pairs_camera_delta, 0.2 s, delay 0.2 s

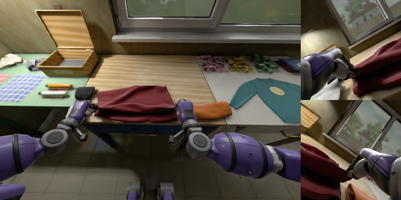R 140 33 519, -1 -8 100, -1 -100 -8, 0, tips 15 39 125, 21 52 126, 3 51 126, -13 48 122. L -298 40 542, 11 0 99, 2 100 0, 0, tips 15 -38 125, 23 -52 126, 3 -49 126, -13 -47 122. Base. Head 0 53. Camera 1296, 0 -61 -79

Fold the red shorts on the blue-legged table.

R: position x=+3 y=+11 z=+3 rotation rx=+6.9 ry=-0.6 rz=+1.1 thumb thumb_x=+2 thumb_y=+24 thumb_z=-10 index index_x=-1 index_y=-14 index_z=-6 middle middle_x=+2 middle_y=-6 middle_z=-4 | L: position x=-2 y=+5 z=-1 rotation rx=+7.9 ry=-0.4 rz=+0.0 grip=+1 thumb thumb_x=+2 thumb_y=-24 thumb_z=-9 index index_x=-3 index_y=+14 index_z=-6 middle middle_x=+1 middle_y=+8 middle_z=-4 | base forward=+0 left=+0 turn_left=+0.0
